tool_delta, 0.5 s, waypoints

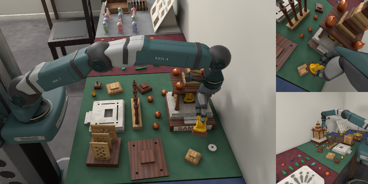R 209 612 542, -6 80 -60, 9 60 79, 14, tips 15 33 123, 23 62 125, 6 63 124. Base. Camera 766, -2 66 75, 100 4 0

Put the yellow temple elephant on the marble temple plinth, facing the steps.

R500481474500501500486t501511497i499493498m500494498 B500500500
